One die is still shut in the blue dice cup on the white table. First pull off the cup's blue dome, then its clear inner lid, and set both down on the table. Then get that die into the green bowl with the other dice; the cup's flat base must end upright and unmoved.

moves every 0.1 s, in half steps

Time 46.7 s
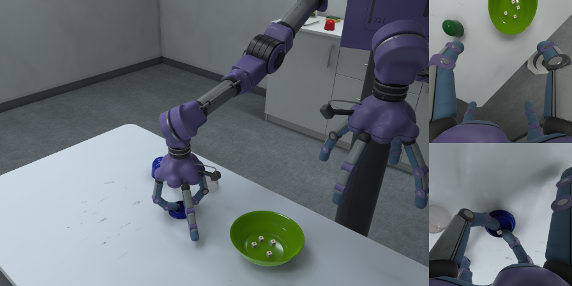C529 R480687477500600500405500468013t500484662i643500660m500517662r357500660 L584622425500600500434500575195t500610679i610500679m500390679r390500679

Rt500504500m500496501
Rt500504501m500496501
Rt500504501m500496501
Rt500504501m500496501
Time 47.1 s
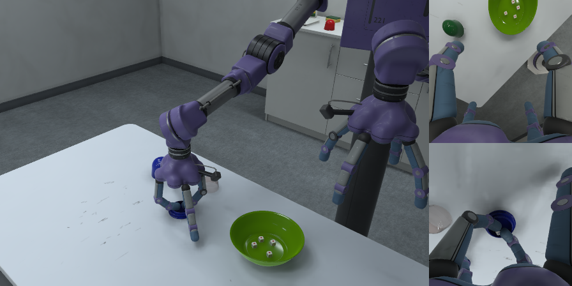C529 R480688477500600500405500468002t500490663i643500660m500511662r357500660 L584622425500600500434500575195t500610679i610500679m500390679r390500679

Rt500505500m500496501
Rm500496501
Rt500501499m500499499
Rt500503497i500499500m500495496r500499500
Rt500504497i496500504m500494496r504500504
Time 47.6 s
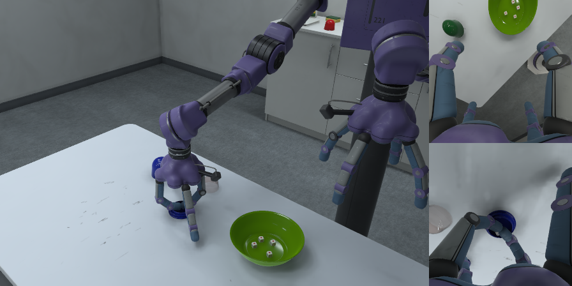C529 R480688478500600500405500468000t500493663i643500661m500508662r357500661 L584622425500600500434500575195t500610679i610500679m500390679r390500679

Ri493500506r507500506
Ri492500506m500495497r508500506
Ri494500505r506500505
Ri495500503r505500503
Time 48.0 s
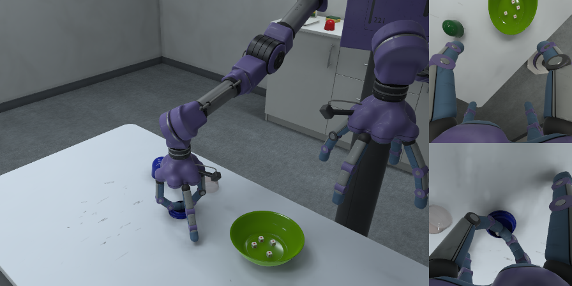C529 R480688478500600500405500468000t500493663i634500668m500508663r366500668 L584622425500600500434500575195t500610679i610500679m500390679r390500679

Ri495500503r505500503
Ri496500503r504500503
R500496500i494500504r506500504
R500488500i495500503r505500503
R499474498i499500500r501500500
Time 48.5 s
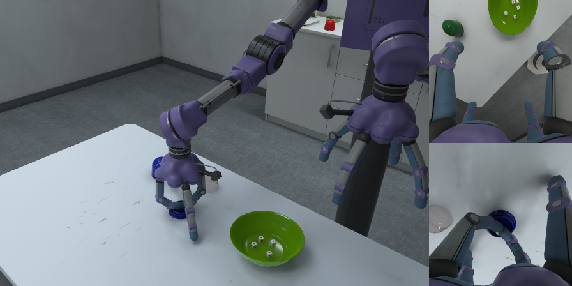C529 R480687478500600500405500468000t500493663i627500672m500508663r373500672 L584622425500600500434500575195t500610679i610500679m500390679r390500679

R500458500i499500500r501500500
R500450500i498500501r502500501
R500452500i496500502r504500502
R500464500i496500502r504500502
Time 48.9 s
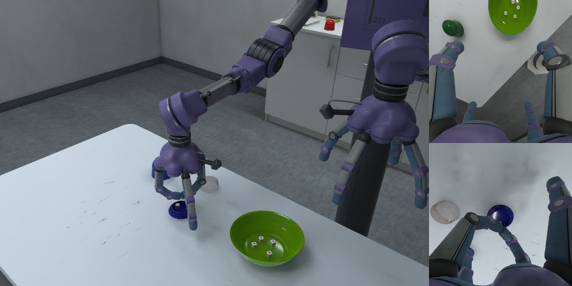C529 R480677478500600500405499468000t500493663i625500673m500508663r375500673 L584622425500600500434500575195t500610679i610500679m500390679r390500679

R500478500i497500502r503500502
R500492500t500502498i500500499m500497498r500500499
Ri504500498r496500498
Ri506500496m500498498r494500496
